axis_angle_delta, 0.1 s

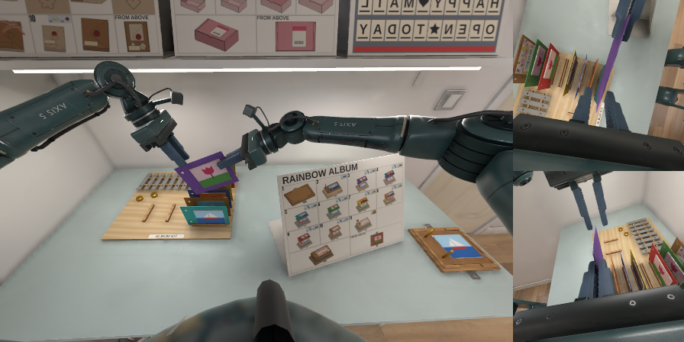R 483 123 277, -10 87 -48, 100 9 -4, 4. L 483 233 285, 4 -39 -92, -99 -14 1, 22. Base. Head 4 39. Camera 115 6 553, 78 5 -63, 7 -100 0

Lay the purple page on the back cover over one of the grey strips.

right position: -1.8 -2.8 1.5; rotation: -0.07 0.94 -0.33 5.5; gripper: 0.0
left position: 0.7 3.2 -1.7; rotation: -0.05 -0.05 1.00 8.9
base: 0.0 0.0 0.0
head: 0.0 -0.1
